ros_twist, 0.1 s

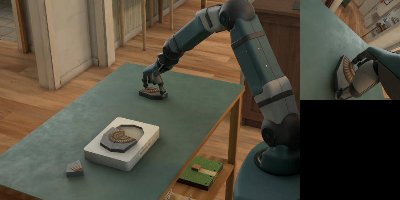R 587 -322 21, -5 -10 -99, 92 -40 0, 52, tips 15 1 125, 15 92 125, 6 44 71. Base. Camera -98 1212 882, 37 -80 -47, -91 -41 -2

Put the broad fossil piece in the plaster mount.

twist: {linear: {x: 0.005, y: 0.004, z: 0.001}, angular: {x: -0.27, y: 0.07, z: 0.35}}
gripper: {position: 0.037}
thumb: {thumb_x: 0.000, thumb_y: 0.000, thumb_z: 0.000}
index: {index_x: 0.000, index_y: 0.000, index_z: 0.000}
middle: {middle_x: 0.000, middle_y: 0.000, middle_z: 0.000}
cmd_vel: {linear: {x: 0.000, y: 0.000}, angular: {z: 0.00}}
